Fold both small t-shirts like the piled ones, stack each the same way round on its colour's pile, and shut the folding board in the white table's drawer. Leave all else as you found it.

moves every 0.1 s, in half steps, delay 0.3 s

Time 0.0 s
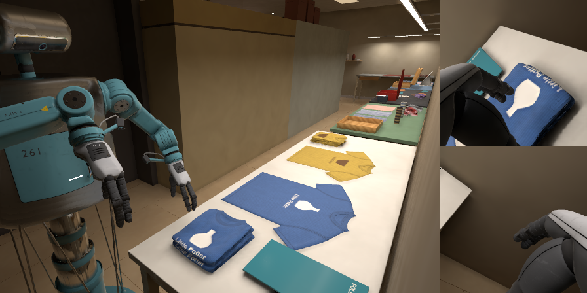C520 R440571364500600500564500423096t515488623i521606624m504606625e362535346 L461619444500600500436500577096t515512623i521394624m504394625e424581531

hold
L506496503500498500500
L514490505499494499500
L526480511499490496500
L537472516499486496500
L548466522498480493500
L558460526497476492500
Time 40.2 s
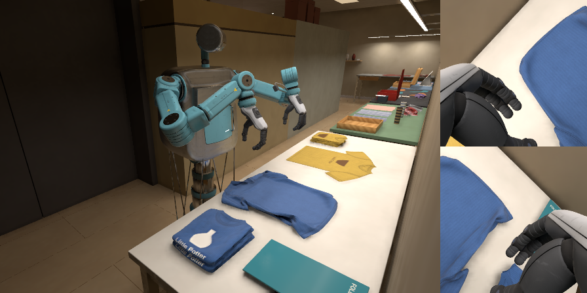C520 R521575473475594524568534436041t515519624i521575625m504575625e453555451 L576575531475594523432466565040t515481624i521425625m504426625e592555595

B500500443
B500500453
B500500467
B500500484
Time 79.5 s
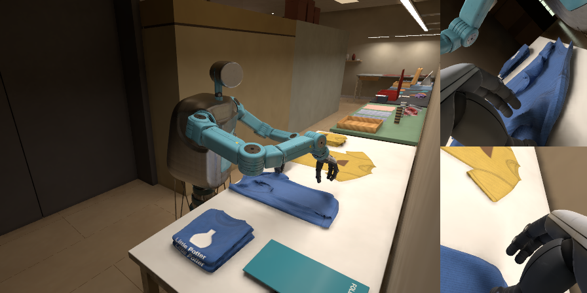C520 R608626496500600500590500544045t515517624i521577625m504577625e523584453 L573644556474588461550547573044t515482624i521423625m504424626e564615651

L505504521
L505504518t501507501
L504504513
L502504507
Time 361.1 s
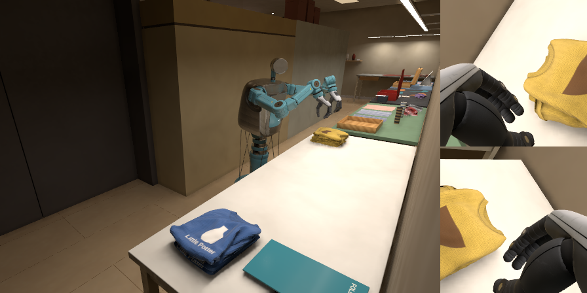C520 R669598675487599504595514470024t515527624i521566625m505566625e593582657 L709598723493599512453486587024t515473624i521434626m504433625e712576804

R514516497499494499500 L510518504483514495500t500510500
R517520497500492497500 L513524504477518495500
R520522497500490497500 L513528504473522493500
R523524497500490497500 L514528505472522492500
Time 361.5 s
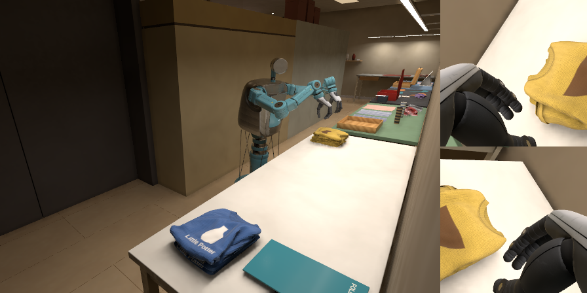C520 R671600674487599503596513473024t515527624i521566625m505566625e594584657 L710600723496600505458494590043t515482625i521424626m504424625e712579810

R523524497500490497500 L514528505473522493500
R521524495499490496500 L516530504473522493500
R521524495499490496500 L516530504473522493500
R521524495499490496500 L514528505473522493500
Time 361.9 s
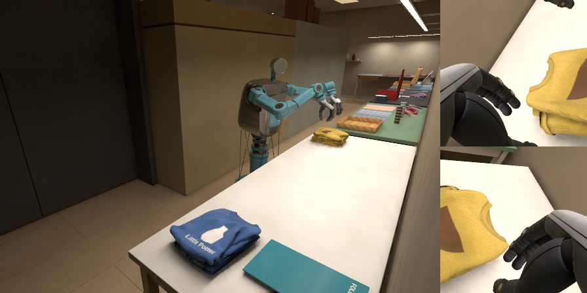C520 R676605673489599503597511480024t515527624i521566625m505566625e595586658 L713606723501599486472513595050t515486625i521421626m504421625e711587822

R520522497500490497500 L513526504472522495500
R521522498500490497500 L511526500472522495500
R523524500499490496500 L513528498472520495500
R525528500500492494500 L514532494472520498500
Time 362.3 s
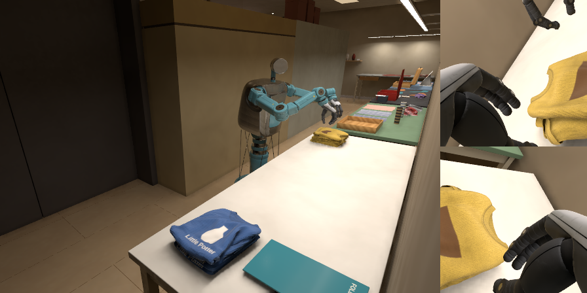C520 R680610672492600501599508487024t515527624i521566625m505566625e596589659 L716612723501594467490533594050t515486625i521421626m504421625e708593833

R528530502500494494500 L514534488470520502500
R530530504500494494500 L512536484472520503500
R528530502500494494500 L511534483472520503500
R527528504500494494500 L508530483469522503500
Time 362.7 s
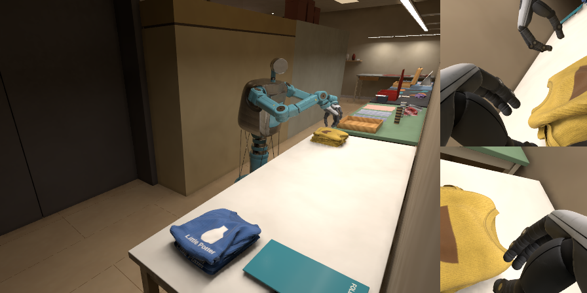C520 R686616672494600500600506494024t515527624i521566625m505566625e598591662 L719618722496585448504553585050t515486625i521421626m504421625e704601835

R524528504500494497500 L505528483469520503500
R523528502500496497500 L504528484473518502500
R520532502499496496500 L503528483479516502500
R514542503 L498528482487510502500
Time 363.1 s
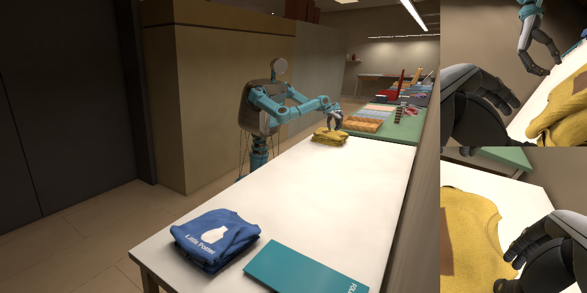C520 R692622673498600500600502499024t515527624i521566625m505566625e601594664 L721624718484571432514570570050t515486625i521421626m504421625e698615826

R509546503 L493524482
R504540501501500499500e496512501 L494518486
R500530500e496508499 L496512490
R499520499 L496508493
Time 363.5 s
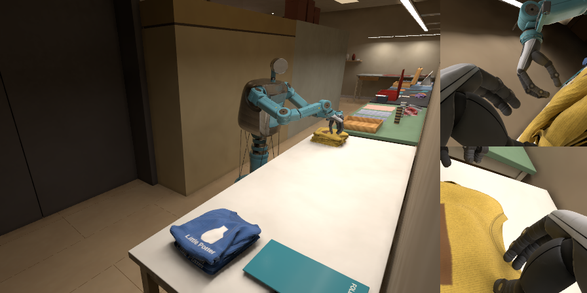C520 R696630673500600500600500501024t515527624i521566625m505566625e602598667 L721630713476561424518579558050t515486625i521421626m504421625e695620817

R500514500t500500501 L496506496
R500508500 L499504499
Ri500501501
hold
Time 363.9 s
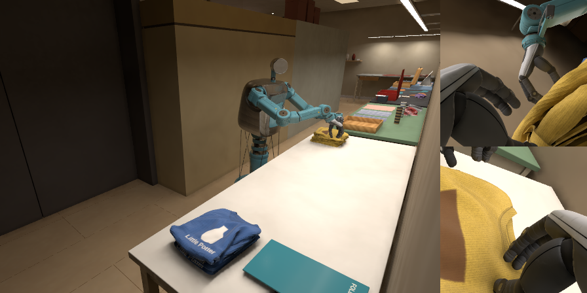C520 R696635674500600500600500501024t515527624i521566625m505566625e601599667 L719632712476561425518579559050t515486625i521421626m504421625e694620816

hold
Ri500501500
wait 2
L499500499
L496502496
Rt501500500 L491504494
Ri500501500 L489504492
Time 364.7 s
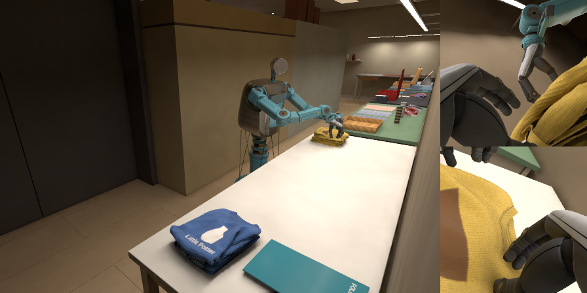C520 R696636674500600500600500501024t515527625i521566625m505566625e601599667 L719632711476561425518579559050t515486625i521421626m504421625e694620816

L487500488e501498501
L486498486
Rt500499500 L486496486
L486496486
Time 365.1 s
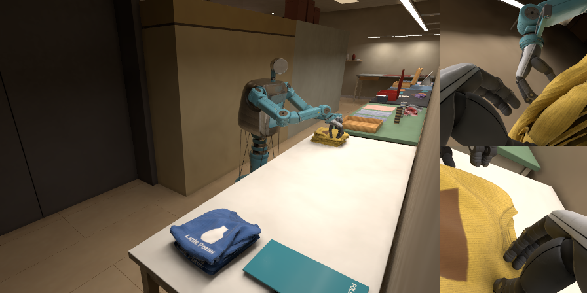C520 R696636674500600500600500501024t515528625i521566625m505566625e601599667 L717633710476562425518579559050t515486625i521421626m504421625e694621815

L487494485
Ri501501500 L487496482
L487496482
L486498483
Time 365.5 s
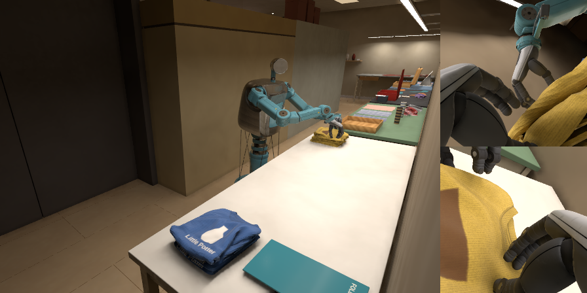C520 R696636674500600500600500501024t515527624i521566625m505566625e601599667 L714632707476561425518579559050t515486625i521421626m504421625e693621815

L484498482t501498500
L484500479
Rt502501499 L486502480t503495500
Rt503502499i499501500m499501500 L487502485t504494500
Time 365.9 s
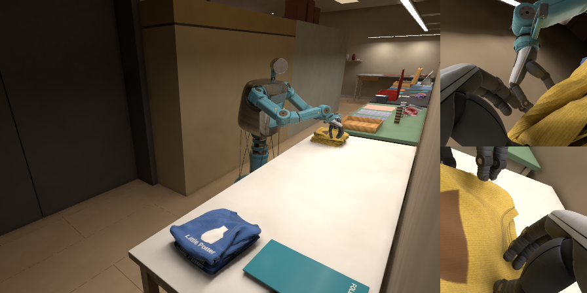C520 R696636673500600500600500501026t514526625i522567625m505566625e601599667 L711631704477562425518579559053t513489624i521421626m504421625e693621813

L488500486
Rt504503500 L491500489t505493500
hold
L496502496t504493500
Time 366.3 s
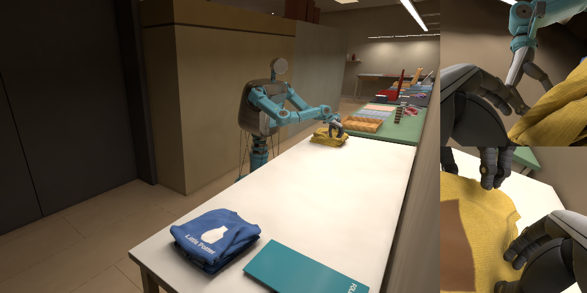C520 R696636673500600500600500501026t514526624i521567625m504566625e601599667 L709631701477562425518578559052t513489624i521421626m504421625e693622811

Ri500499500 L496502496
Rt504502500
hold
hold
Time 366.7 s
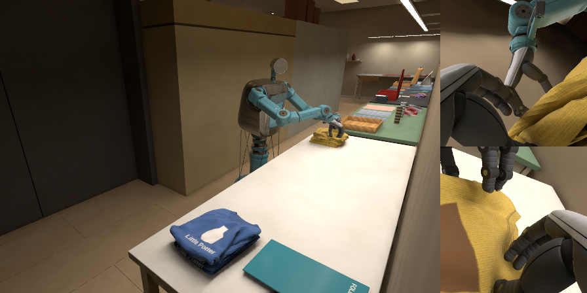C520 R696636673500600500600500501025t514527624i521567625m504566625e601599667 L709631700477562425518579559049t515485624i521421626m504421625e693622811

Lt501500500
L503500503t500501500
L506500506t500502500
Rt503502501 L510500510t499503500
L513500515t498504500
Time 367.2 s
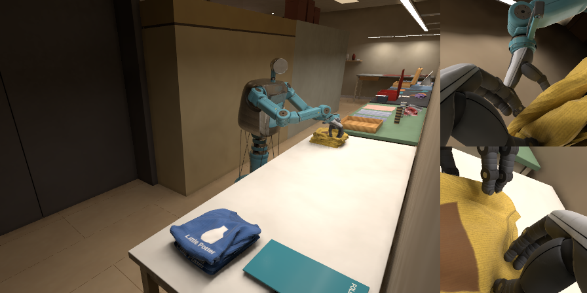C520 R696636673500600500600500501025t515527624i521567625m504566625e601599667 L708631700476562425518579559045t518481624i521421626m504421625e692622811

L516498521
L519496524
L519496527t499501500
L517498528
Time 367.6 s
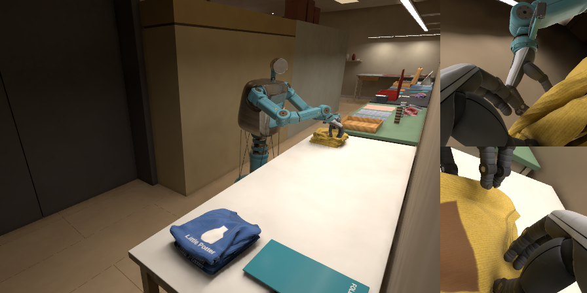C520 R696636673500600500600500501024t515527625i521567625m504566625e601599667 L710631703476562425518579559048t516484624i521421626m504421625e693622813

Rt503502499 L516496527e507492521
L515496522
L513496518
L510498513
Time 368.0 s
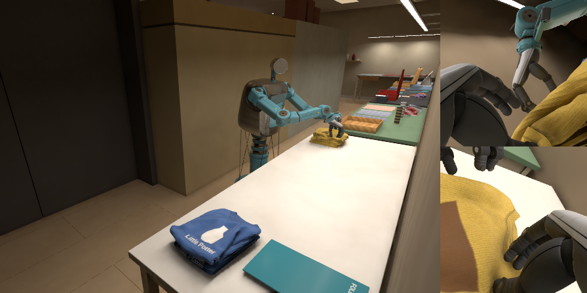C520 R696636673500600500600500501024t515527625i521567625m504566625e601599667 L714630708476561425518579559049t515485624i521421626m504421625e694621817

L506500508
Rt502502500
hold
hold
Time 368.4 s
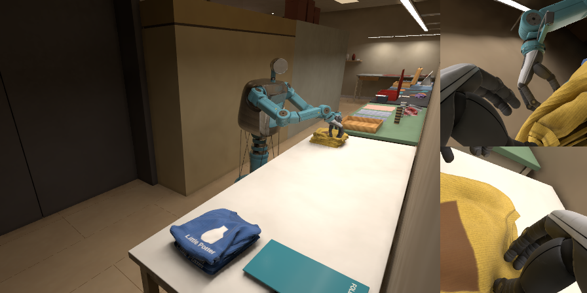C520 R696636673500600500600500501024t515527624i521567625m504566625e601599667 L717629712476561425518579559049t515485624i521421626m504421625e694620819

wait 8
Rt502501499
hold
hold
hold
hold
Rt502502500m501500500
hold
hold
hold
Rt502502501
hold
hold
hold
hold
hold
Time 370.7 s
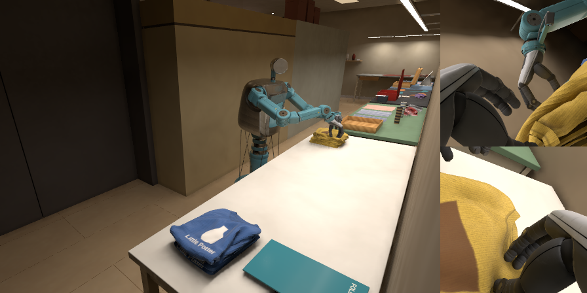C520 R696636673500600500600500501024t515527624i521567625m505566625e601599667 L717629712476561425518579559049t515485624i521421626m504421625e694620819

hold
hold
Rt502501499
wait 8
Rt502502500
hold
hold
R499500501 L501496504504496499500t500495500i500505500m500504500
R499494501 L502490507510494498500t500490500i500510500m500510500
R499484501500502500500 L500484511516490498500t500488500i500512500m500512500
R497476500 L499478516520486497500t500496500i500503500m500501500
R494468497500502500500 L498472520524482495500t501486497i500509498m500504499
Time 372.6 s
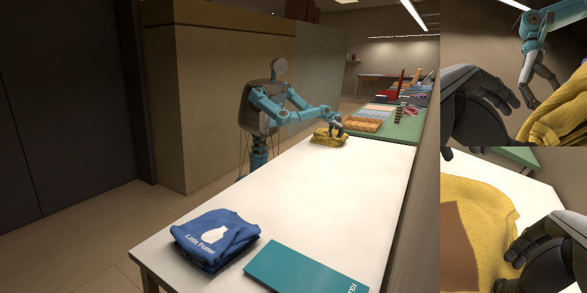C520 R696635673500600500600500501024t515528624i521567625m505566625e601599666 L717629713478563426518577561045t515483624i521424626m504423625e695619821

R491464497500502500500t499499500 L499468521527480495500t500498500i500502500m500503500
R489460497500504500500 L498466520530480495500t500494499i500506499m500503500
R484458496 L496464518530480498500t501488496i500510497m500506498
R480462495501504501500t499499500 L495466514528478499500t500501500i500501500m500501500e529422516
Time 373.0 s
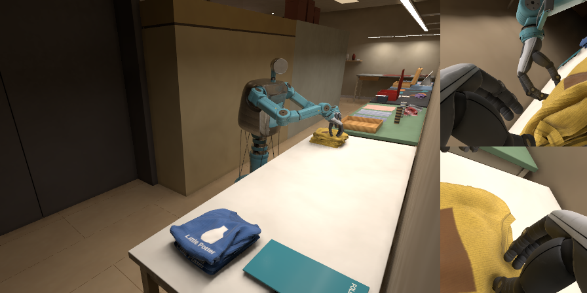C520 R695630673500600500600500500023t517529624i521566625m505566625e601597665 L717624716488575435512566574023t516471623i521434625m504430625e701608831

R476470496500508503500 L492470509528478502500t499505502i500495502
R473474496500510503500 L493474504530478504500t499509503i500493502
R470474496501510504500 L494476500530478507500
R465470494500510506500 L493476499528478508500i500499500
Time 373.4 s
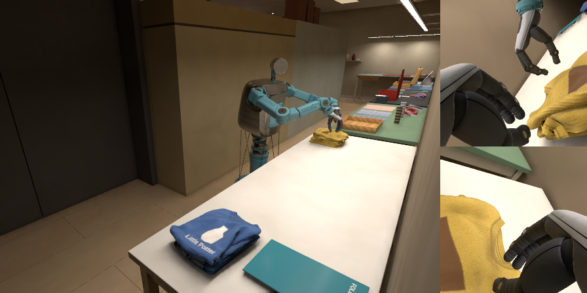C520 R691622672500600500600500497024t516528624i521566625m505566625e598594663 L716618721499587451501549587013t516466622i521439624m504435624e708592835

R462468494500510506500 L490474496528478508500
R459468494502510507500 L490474496530478507500
R459468494502510507500 L491474494530478507500
R459468494500510506500 L491474494530478507500
